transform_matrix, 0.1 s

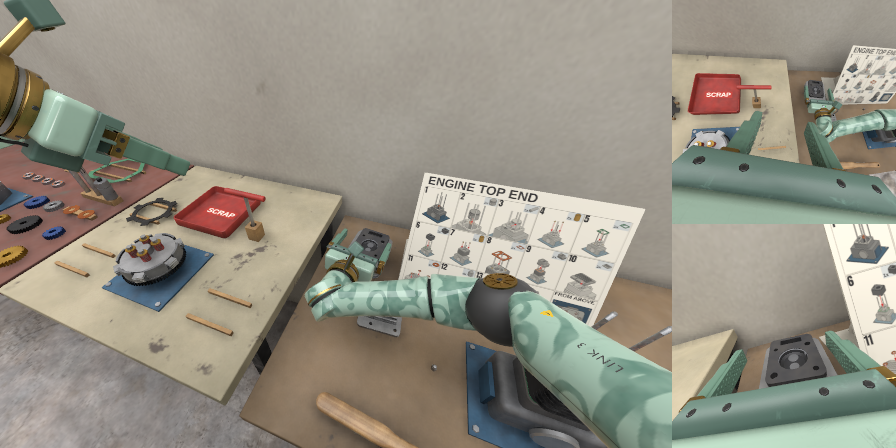R 639 -75 105, 89 -44 -12, -44 -90 -1, 110. L 494 235 410, 58 -40 -71, -57 -82 0, 60. Base. Head 0 41. Camera 181 0 568, 75 0 -66, 0 -100 0
right matrix: 0.104 -0.444 0.890 0.639 -0.063 -0.896 -0.439 -0.075 0.993 -0.010 -0.121 0.105; gripper: 0.110
left matrix: 0.582 -0.568 0.582 0.494 -0.402 -0.823 -0.402 0.235 0.707 0.000 -0.707 0.410; gripper: 0.060
base: 0.000 0.000 0.000
head: 0.001 0.722

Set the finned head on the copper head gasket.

right matrix: 0.120 -0.451 0.884 0.643 -0.063 -0.893 -0.447 -0.084 0.991 -0.002 -0.136 0.092
left matrix: 0.582 -0.568 0.582 0.494 -0.402 -0.823 -0.402 0.234 0.707 0.000 -0.707 0.410
